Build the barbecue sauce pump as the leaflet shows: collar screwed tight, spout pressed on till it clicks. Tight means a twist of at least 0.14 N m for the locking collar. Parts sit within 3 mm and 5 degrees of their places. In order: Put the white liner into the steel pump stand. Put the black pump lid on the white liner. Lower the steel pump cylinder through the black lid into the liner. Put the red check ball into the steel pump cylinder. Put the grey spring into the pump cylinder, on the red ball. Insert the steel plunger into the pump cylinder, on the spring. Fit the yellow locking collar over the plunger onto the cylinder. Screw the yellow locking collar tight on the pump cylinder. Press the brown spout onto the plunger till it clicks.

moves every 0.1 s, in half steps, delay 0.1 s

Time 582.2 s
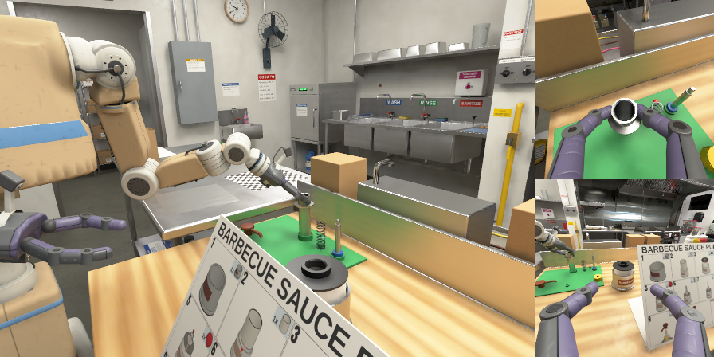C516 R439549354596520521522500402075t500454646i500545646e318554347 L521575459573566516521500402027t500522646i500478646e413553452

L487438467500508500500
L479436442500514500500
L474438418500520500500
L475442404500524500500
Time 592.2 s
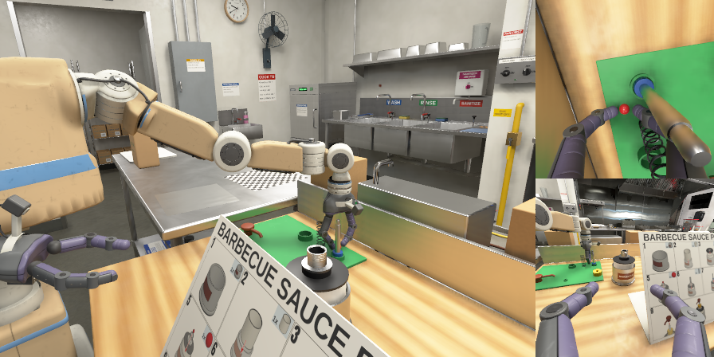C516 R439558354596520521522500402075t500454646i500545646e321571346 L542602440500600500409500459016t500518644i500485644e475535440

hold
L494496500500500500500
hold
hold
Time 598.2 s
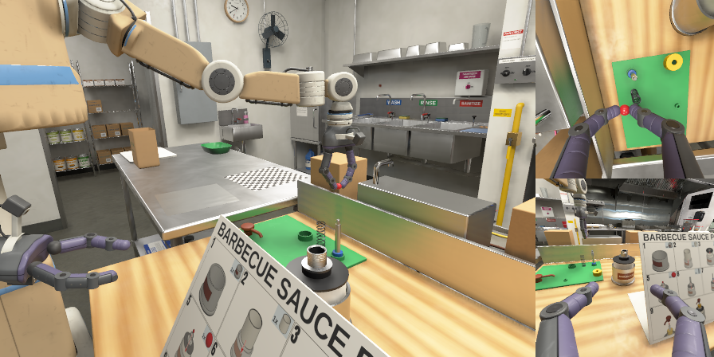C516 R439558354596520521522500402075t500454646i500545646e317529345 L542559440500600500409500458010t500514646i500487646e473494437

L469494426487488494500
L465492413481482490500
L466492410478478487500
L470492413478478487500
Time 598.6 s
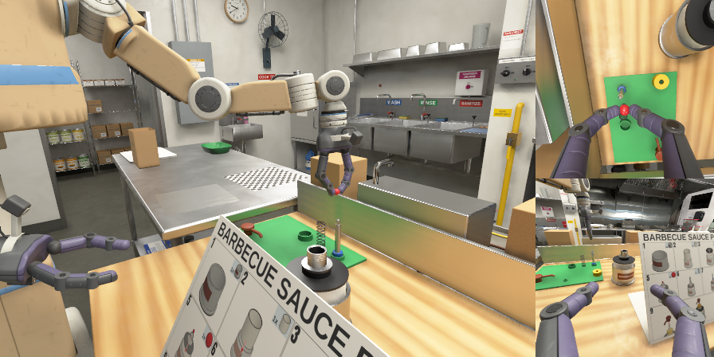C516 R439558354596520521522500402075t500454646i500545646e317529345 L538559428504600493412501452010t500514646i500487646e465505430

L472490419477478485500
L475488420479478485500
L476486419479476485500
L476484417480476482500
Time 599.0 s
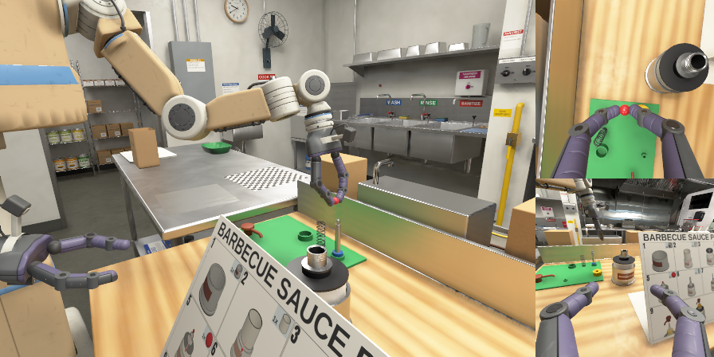C516 R439558354596520521522500402075t500454646i500545646e317528345 L532557407519596478423501437010t500514646i500487646e454513420

L472480419479478480500
L465478423482478481500
L454480422481478480500
L446490424483478479500
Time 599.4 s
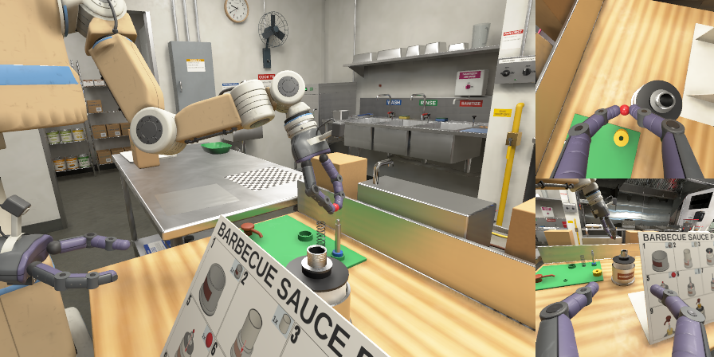C516 R439558354596520521522500402075t500454646i500545646e317528345 L527553389536588469435500424010t500514646i500487646e441519411

L447510437486480482500
L452530450490484485500
L468540469493490488500e441506491
L483540485495494493500t500489495i500515494e465504499
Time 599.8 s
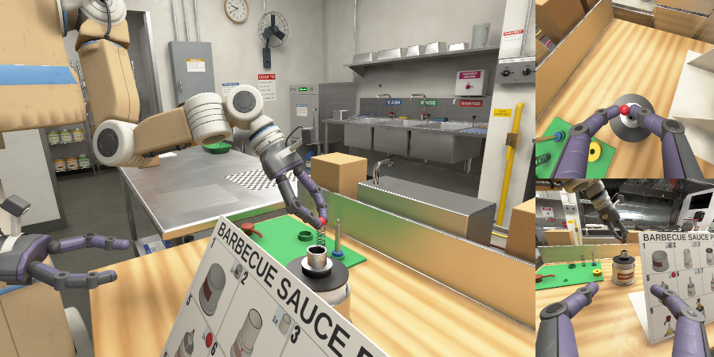C516 R439558354596520521522500402075t500454646i500545646e318528345 L518555375552579467447500416010t500514646i500487646e423523408

L492524497e486502503
hold
hold
hold
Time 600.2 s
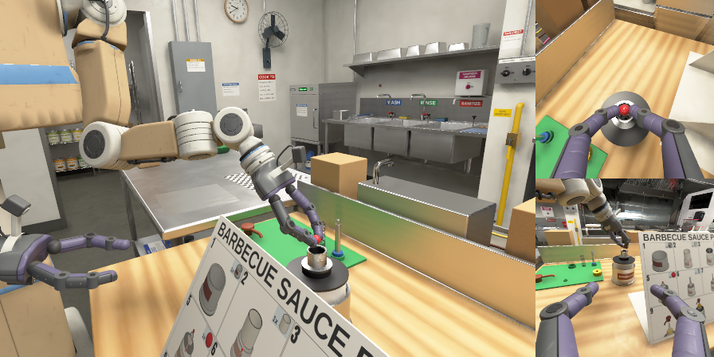C516 R439558354596520521522500402075t500454646i500545646e318528345 L516561373555576467449500414010t500513645i500486646e418524408

hold
hold
L498496501
L501498502
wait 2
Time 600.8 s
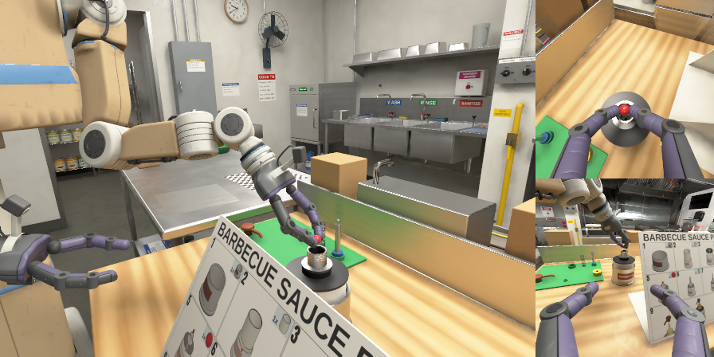C516 R439558354596520521522500402075t500454646i500545646e318528345 L516562373555577467449500414010t500513645i500486646e418524408

hold
L496504500
L496512500e500504506
L496510500e503506512
Le504504511
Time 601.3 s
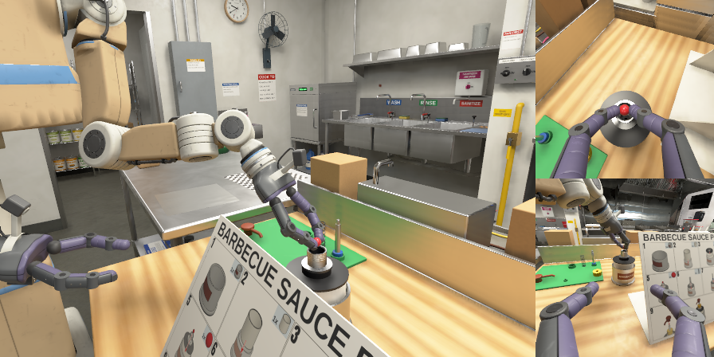C516 R439558354596520521522500402075t500454646i500545646e318528345 L516563373555577467449500414010t500513645i500486646e418524409

hold
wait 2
Lt500495498i500508497
L498494501t500501500i500501500
Lt500502500i500498500
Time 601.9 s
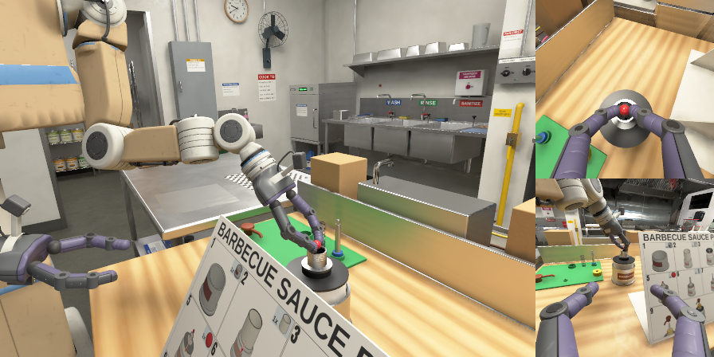C516 R439558354596520521522500402075t500454646i500545646e318528345 L516564373555577467449500414011t500514645i500486646e418525410

L496492501t500504500i500496500
L489474504t500510500i500489500
L485454510t500514500i500486500
L486452525500498500500t500510500i500489500
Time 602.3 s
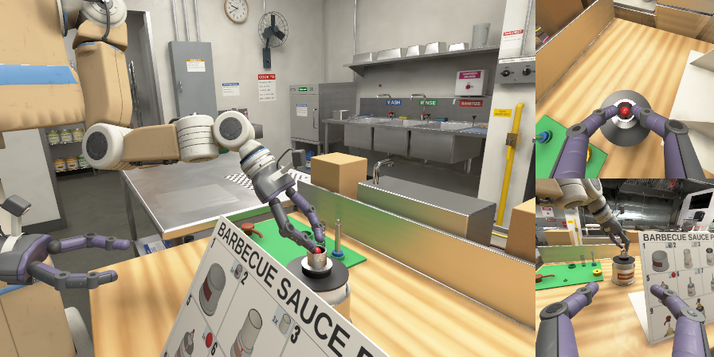C516 R439558354596520521522500402075t500454646i500545646e318528345 L516562373555576467449500414021t500519646i500482647e418525411

L495466543499494498500
L507486566499486496500i500498500
L514508585499480496500
L517522592499478496500
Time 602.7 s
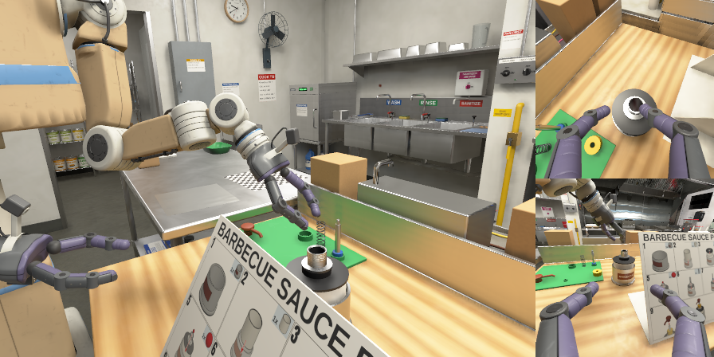C516 R439558354596520521522500402075t500454646i500545646e318528345 L515555380557576468452500412041t500529646i500471647e416526413

L517528592498474494500e488506518
L513532592498472494500e488510530
L510534595500472494500
L505534595500470494500
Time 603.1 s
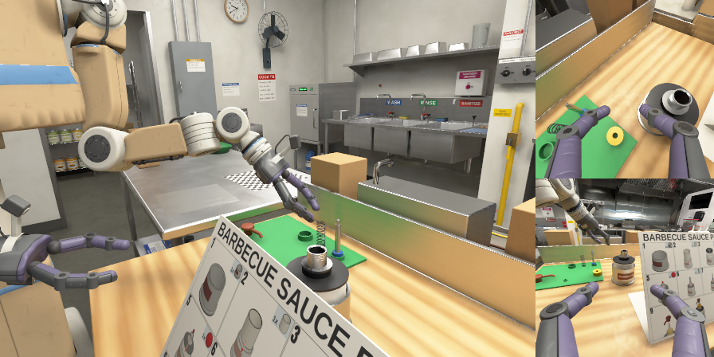C516 R439558354596520521522500402075t500454646i500545646e318528345 L519561402565573480470500405042t500529646i500471647e413527415

L500534592500470494500
L496536592500472494500
L496536592500474494500
L495534590500476494500
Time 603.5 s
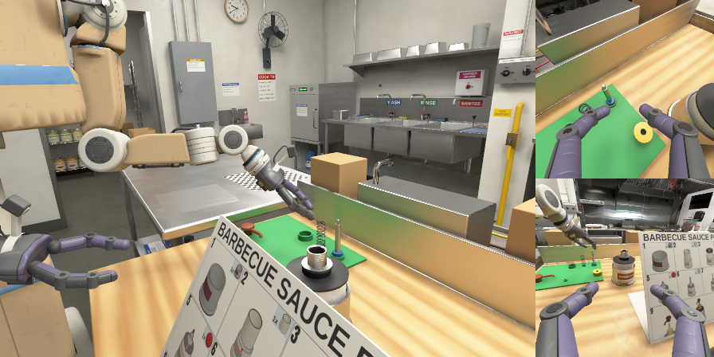C516 R439558354596520521522500402075t500454646i500545646e318528345 L520569423571570494491500400042t500529646i500471647e411528419

L495536584500478496500
L498532565500484496500
L504524543501492497500
L503512523
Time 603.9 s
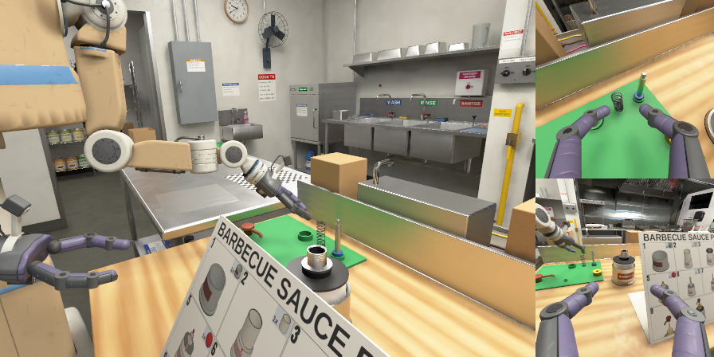C516 R439558354596520521522500402075t500454646i500545646e318528345 L519577440573568504506500400042t500529646i500471647e410529423

hold
hold
hold
hold
hold
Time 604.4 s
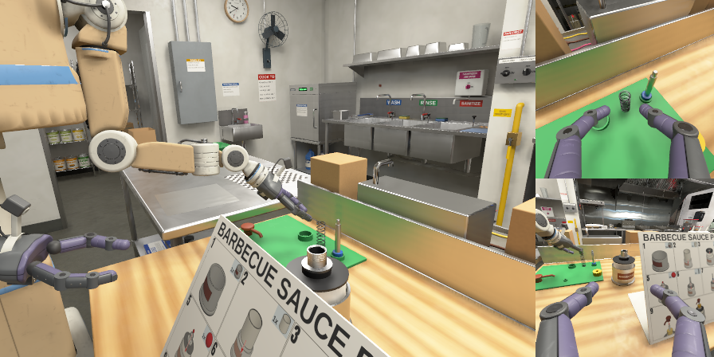C516 R439558354596520521522500402075t500454646i500545646e318528345 L520579443574568505507500400042t500529646i500471647e411529424

L515512500
L530526501
L535530501
L531528503
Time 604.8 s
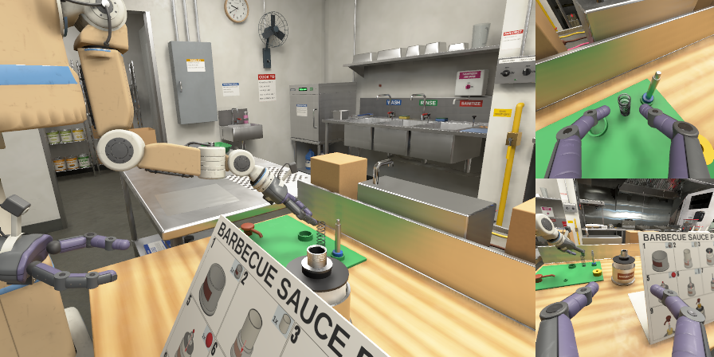C516 R439558354596520521522500402075t500454646i500545646e318528345 L525583443574567505507500400042t500529646i500471647e416529425

L524522501
L518514502
L507506502
hold
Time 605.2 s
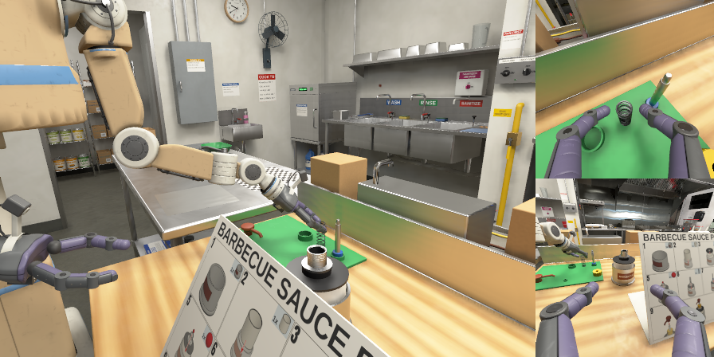C516 R439558354596520521522500402075t500454646i500545646e318528345 L530589444574567505507500400042t500529646i500471647e423528427

hold
L497496499
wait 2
L499498498
hold
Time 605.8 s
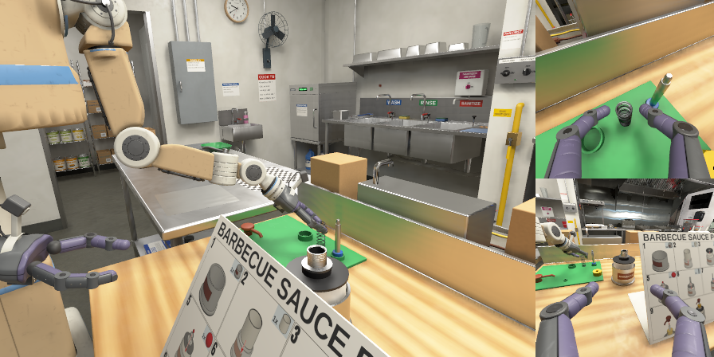C516 R439558354596520521522500402075t500454646i500545646e318528345 L530589444574568505507500400042t500529646i500471647e423528427

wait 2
L496496501t500496500i500505500
L494496502
Lt500496500i500505500
L496496501t500496500i500505500
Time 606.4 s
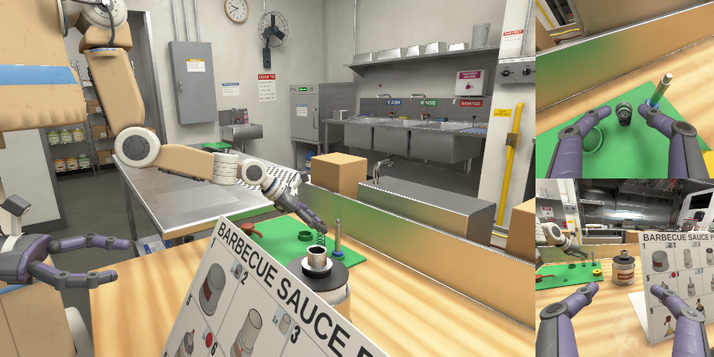C516 R439558354596520521522500402075t500454646i500545646e318528345 L530589444574568505507500400035t500526646i500474647e424528427

Lt500496500i500505500
Lt500496500i500505500
Lt500496500i500505500
Lt500496500i500505500
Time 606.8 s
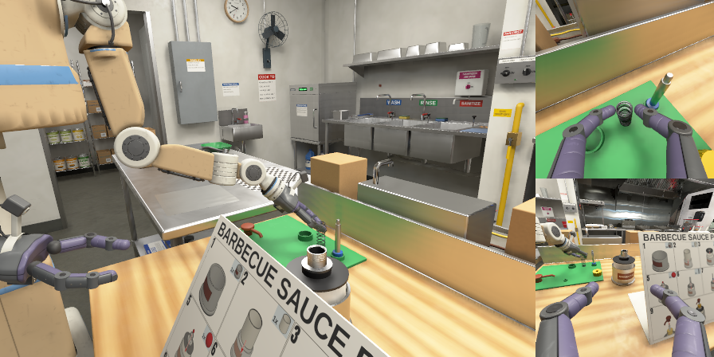C516 R439558354596520521522500402075t500454646i500545646e318528345 L530589444574568505507500400025t500521646i500480647e423528427

Lt500498500i500502500
Lt500496499i500508497
Lt500491497i500515494
Lt500487495i500520491
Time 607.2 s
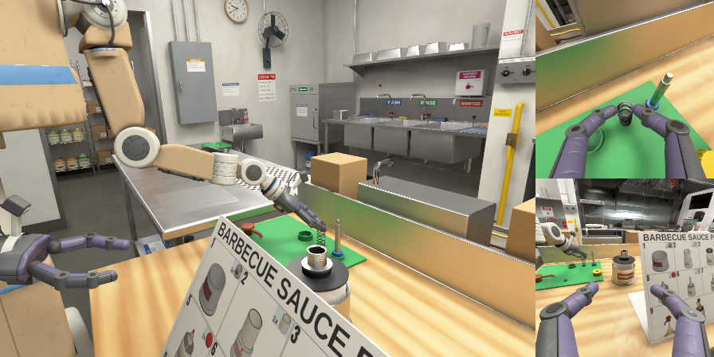C516 R439558354596520521522500402075t500454646i500545646e318528345 L530589444574568505507500400022t500520646i500481647e423528427

Li500518492
L497492499t500487495i500519492
L497476499
L496458495
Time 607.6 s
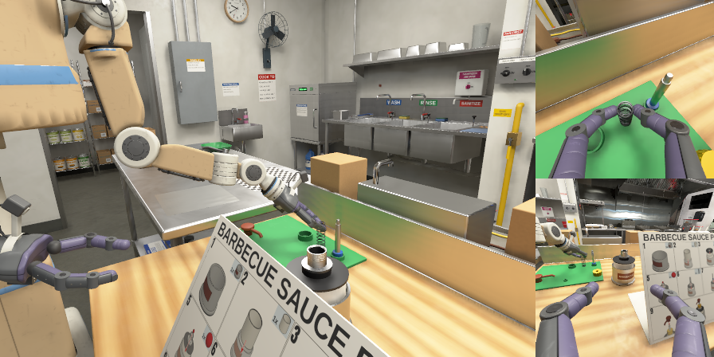C516 R439558354596520521522500402075t500454646i500545646e318528345 L530589444574568505507500400018t500519646i500483646e423528427

L493444477500506500500
L489434455500512500500
L482434434500516500500
L481438419500520500500
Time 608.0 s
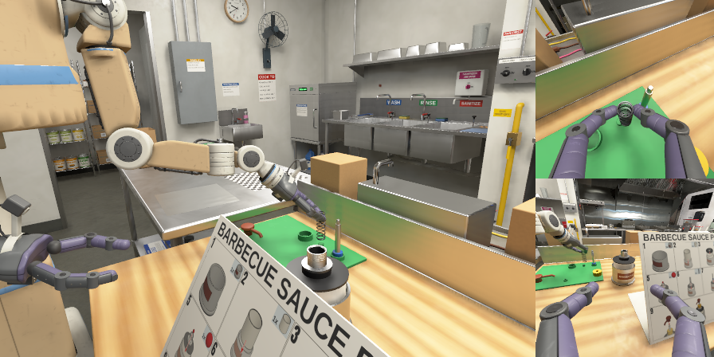C516 R439558354596520521522500402075t500454646i500545646e318528345 L529578439573568502503500400018t500519646i500483646e420528424

L480444411499524498500
L480448411499526498500
L478448407500528500500e488496485
L478448406500528500500e492496486
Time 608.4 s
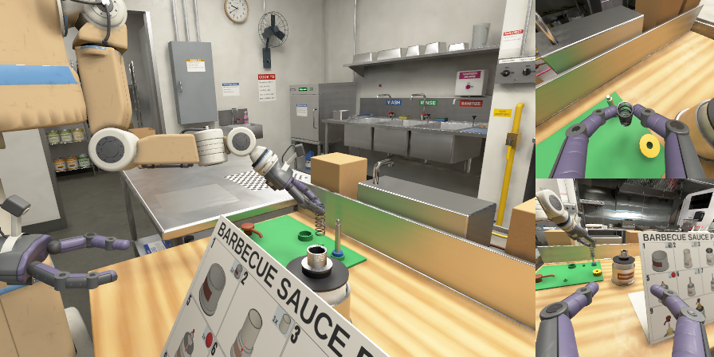C516 R439558354596520521522500402075t500454646i500545646e318528345 L526567420573568490486500401018t500519646i500483646e415528419

L478450407500528500500
L479452409499526498500
L478452406497526499500
L477452404498526501500
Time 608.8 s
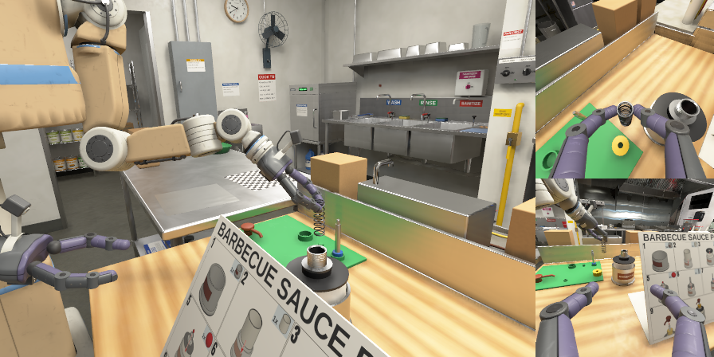C516 R439558354596520521522500402075t500454646i500545646e318528345 L522556400570568476467501406018t500519646i500483646e413527415

L480456407500524500500
L481462413500520500500
L482478432500512500500
L487492456500506500500
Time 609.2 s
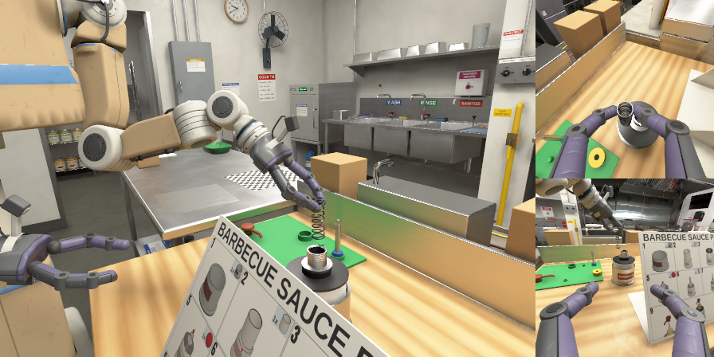C516 R439558354596520521522500402075t500454646i500545646e318528345 L518548379565568464451500413018t500519646i500483646e415526413

L493498477
hold
hold
hold
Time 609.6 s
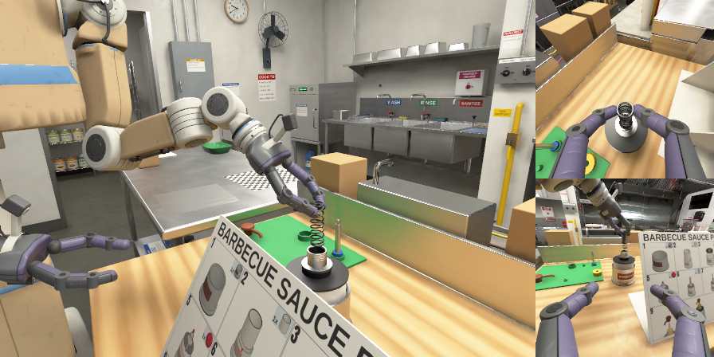C516 R439558354596520521522500402075t500454646i500545646e318528345 L517547373564568463449500414018t500519646i500483646e417526413

hold
hold
L494496502
hold
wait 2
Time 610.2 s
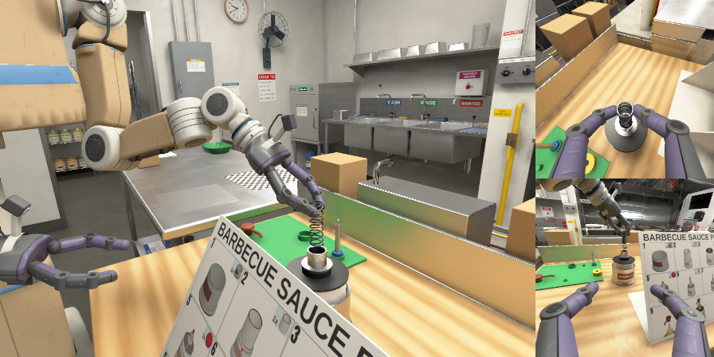C516 R439558354596520521522500402075t500454646i500545646e318528345 L516547373563568463449500414018t500519646i500483646e416526413

L498510501
L498524501
L496536501e489502500
L496544501t500487495i500518493e494504513
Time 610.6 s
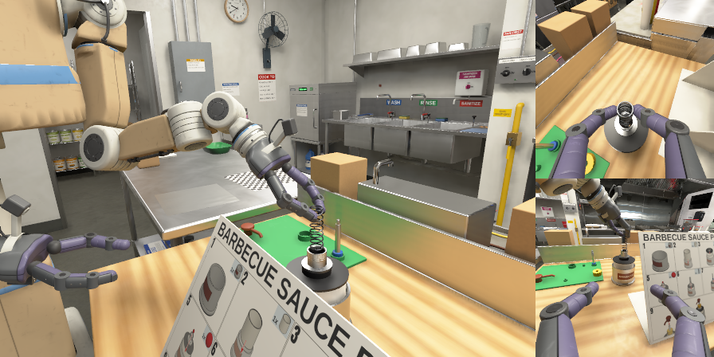C516 R439558354596520521522500402075t500454646i500545646e318528345 L516550373563568463449500414018t500519646i500483646e415526412

L496552501e499506524
L498552501e501504519
L496538501
L496518501
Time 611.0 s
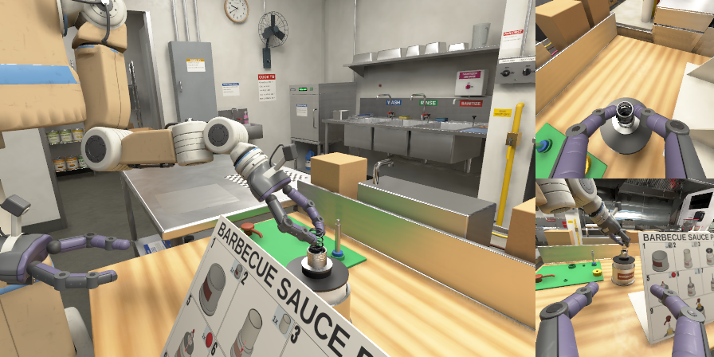C516 R439558354596520521522500402075t500454646i500545646e318528345 L516561373563568463449500414018t500518645i500483646e415527416

L496504500
hold
L498496501
hold
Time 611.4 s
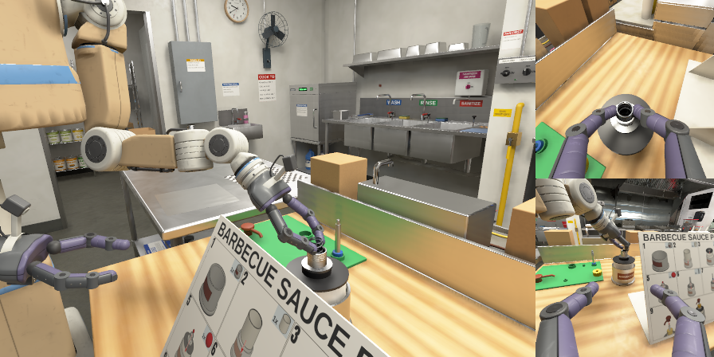C516 R439558354596520521522500402075t500454646i500545646e318528345 L516564373563568463449500414018t500518645i500483646e414527416

Lt500490496i500514495
Lt500497499i500505499
L498494501t500501500i500499500
Lt500503500i500497500
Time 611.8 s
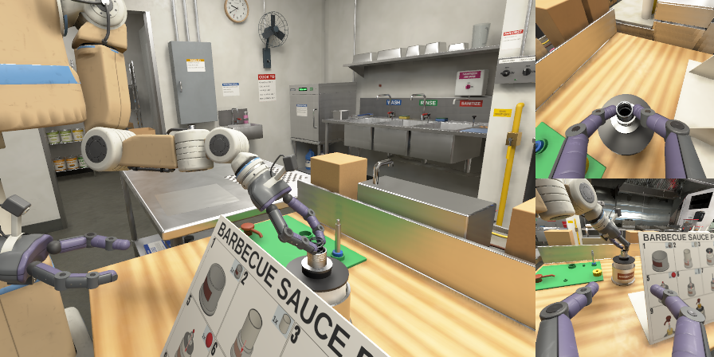C516 R439558354596520521522500402075t500454646i500545646e318528345 L516564373563568463449500414019t500518645i500482647e414527416

L494492502t500505500i500496499
L478478511t500512500i500488499
L467464524t500509500i500490500e472506522
L474466543500496500500e480510536
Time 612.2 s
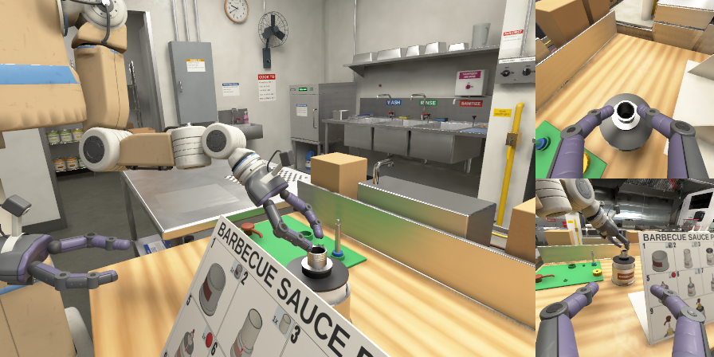C516 R439558354596520521522500402075t500454646i500545646e318528345 L515562374564568463449500414031t500525646i500477646e413527416

L494478561499490498500e489508532
L518500579497482499500e500504522
L536516591500476500500
L542528595500472500500
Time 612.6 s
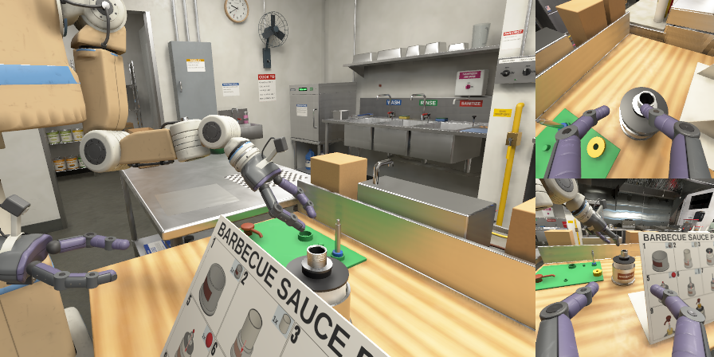C516 R439558354596520521522500402075t500454646i500545646e318528345 L515559389567567468458500409043t500530646i500470646e410528423

L541532598499468498500
L533532599499468498500
L526534604502468499500
L519538602502470499500
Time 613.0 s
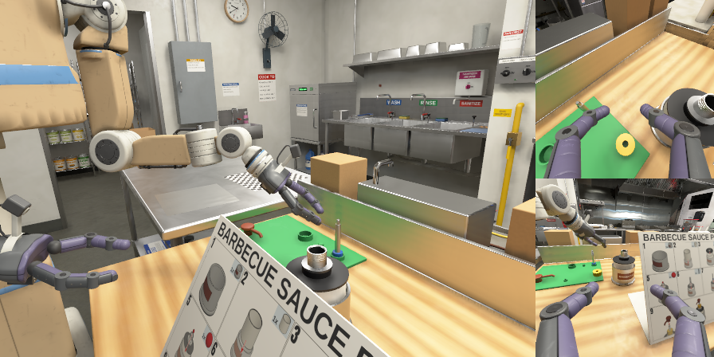C516 R439558354596520521522500402075t500454646i500545646e318528345 L523566410573567484479499402043t500530646i500470646e412529426

L517538597500472500500
L516532573499482498500
L515526548499490498500
L508514525502496499500
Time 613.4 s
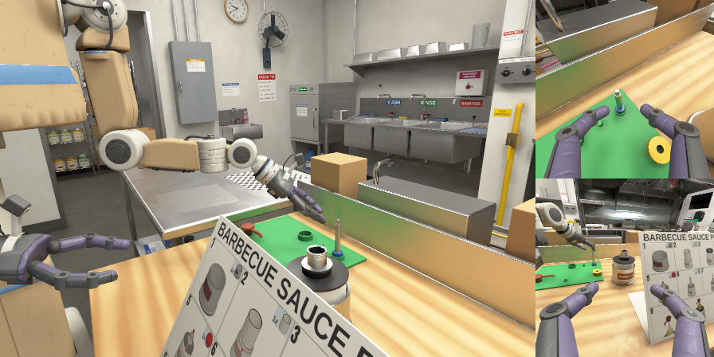C516 R439558354596520521522500402075t500454646i500545646e318528345 L528575428575566496495499400044t500530646i500470646e415529430

hold
hold
hold
L514510499t500496500i500505500
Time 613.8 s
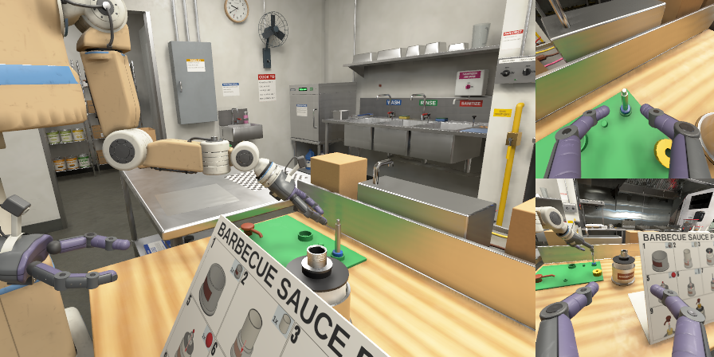C516 R439558354596520521522500402075t500454646i500545646e318528345 L528576430575566497496500400044t500530646i500470646e417529431

L532524498
L538530498t500496500i500505500
L532526498t500499500i500502500
L525518497t500495499i500508498
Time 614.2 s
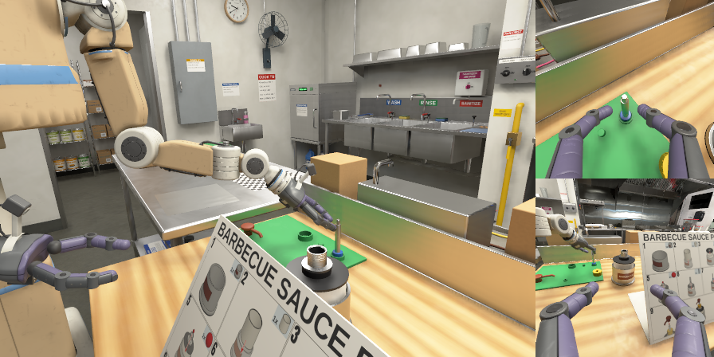C516 R439558354596521521522500402075t500454646i500545646e318528345 L534581430575566497496500400035t500527646i500475646e423528431

L516512498t500499500i500503499
L508506499t500494499i500510498
Lt500501501i500497501
hold
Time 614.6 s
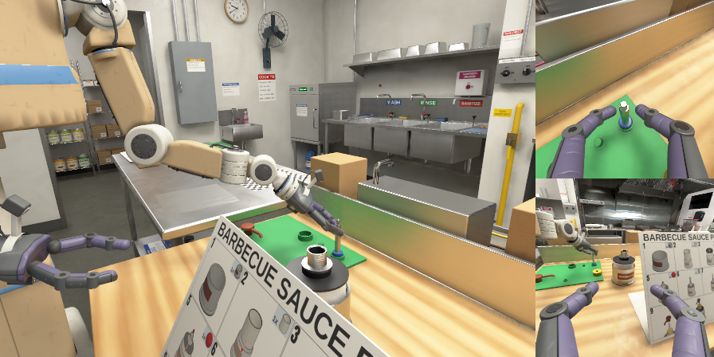C516 R439558354596520521522500402075t500454646i500545646e318528345 L539585430575566497496500400024t500522645i500482645e429527431

hold
Lt500496501i500503501
Lt500495500
Lt500495500
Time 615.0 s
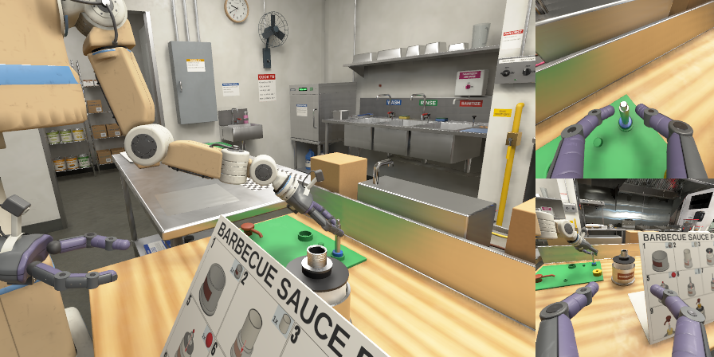C516 R439558354596520521522500402075t500454646i500545646e318528345 L539585430575566497496500400027t500522646i500479647e429527431

Lt500494500i500505500
Lt500495500i500506500
Lt500495500i500506500
Lt500494500i500506500
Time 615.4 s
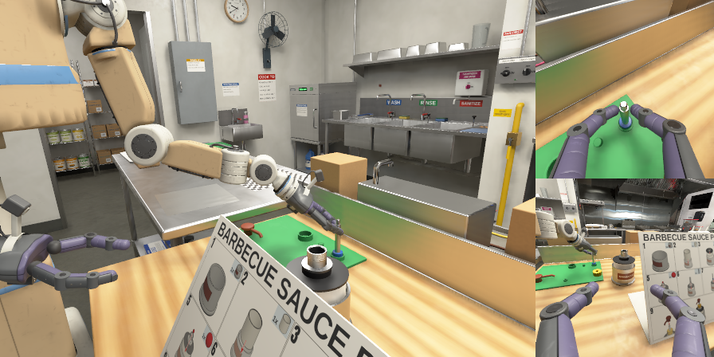C516 R439558354596520521522500402075t500454646i500545646e318528345 L539585430575566497496500400014t500515646i500485647e429527431

Lt500494500i500503500
Lt500487494i500520490
Lt500475485i500539475
Lt500467476i500549459
Li500548461
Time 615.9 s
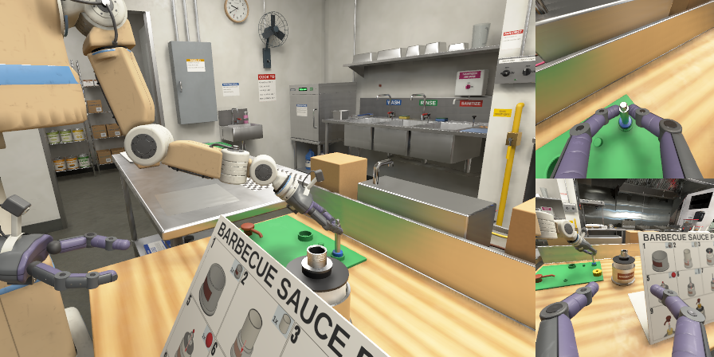C516 R439558354596520521522500402075t500454646i500545646e318528345 L539585430575566497496500400007t500511646i500487647e429527431

L498484501t500468478
L497464499i500549461
L491444488500504500500
L484426470500510500500e480504499
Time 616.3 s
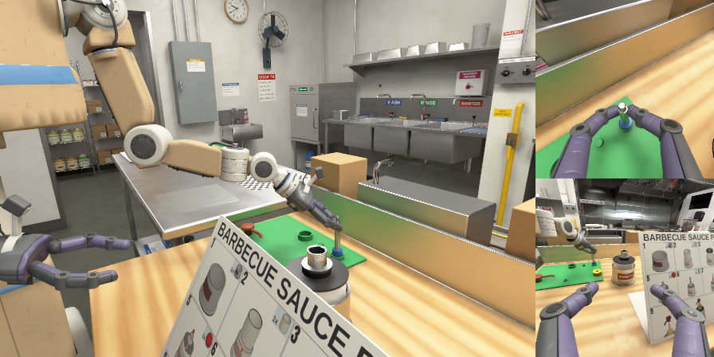C516 R439558354596520521522500402075t500454646i500545646e318528345 L539583430575566497496500400006t500510645i500487646e428527431

L477414453500514500500e478504498
L473412442500518500500
L468416431500522500500
L469422426500526500500
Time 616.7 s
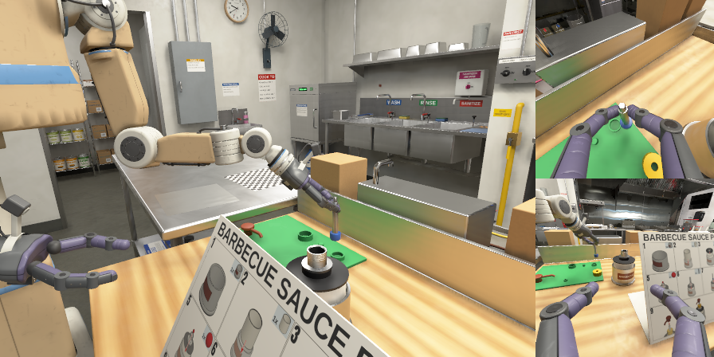C516 R439558354596520521522500402075t500454646i500545646e318528345 L535565420574567490486500401006t500510645i500487646e423528430

L466428419499526498500
L464434415499526498500
L461442412498526501500
L460452410498524501500
